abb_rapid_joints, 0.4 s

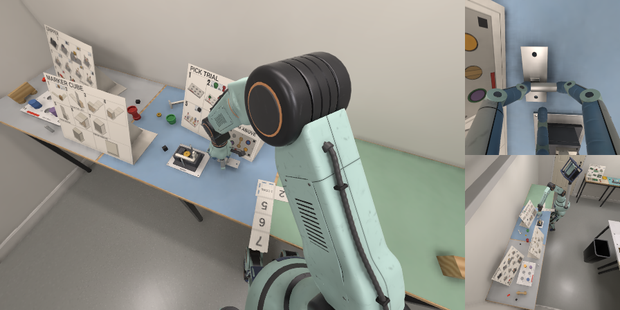R joints -35 40 99 -12 33 -89, 418 298 32, 5 -1 -100, -69 72 -4, 48, tips 0 -28 149, 26 17 148, -32 19 146. Torso joints 274. Base. Head 5 59. Camera 41 217 706, 52 5 -86, 10 -100 0
MoveAbsJ [-34.8,40.1,98.8,-12.2,33.1,-89.1], vmax, fine, tool0;
g_MoveTo 47.6;
Set_thumb [0.0,-27.7,148.8];
Set_index [25.8,17.2,147.8];
Set_middle [-31.7,18.5,146.5];
Set_torso [273.5];
Set_base [0.0,0.0,0.0];
Set_head [5.5,58.8];

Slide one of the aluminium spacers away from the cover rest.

g_MoveTo 58.1;
Set_thumb [0.0,-38.7,147.3];
Set_index [30.3,19.3,146.8];
Set_middle [-31.8,18.4,146.4];
Set_base [-0.1,-0.1,0.0];
